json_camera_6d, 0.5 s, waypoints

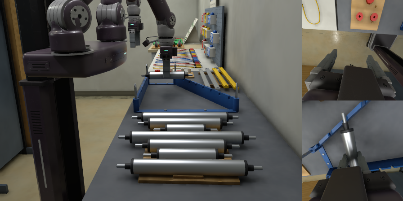R 67 -114 1262, 3 96 28, -8 28 -96, 31. L -87 -310 1620, 3 96 28, -20 28 -94, 94. Base. Camera 325, -3 -96 -28
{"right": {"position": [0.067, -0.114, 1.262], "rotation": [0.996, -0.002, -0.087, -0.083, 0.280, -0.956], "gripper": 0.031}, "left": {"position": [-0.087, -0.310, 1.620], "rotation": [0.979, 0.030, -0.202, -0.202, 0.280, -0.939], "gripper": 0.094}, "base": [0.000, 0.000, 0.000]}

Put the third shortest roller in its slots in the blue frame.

{"right": {"position": [0.068, -0.095, 1.268], "rotation": [0.996, -0.003, -0.087, -0.083, 0.281, -0.956], "gripper": 0.000}, "left": {"position": [-0.086, -0.310, 1.620], "rotation": [0.979, 0.030, -0.202, -0.202, 0.280, -0.939], "gripper": 0.094}, "base": [0.000, 0.000, 0.000]}
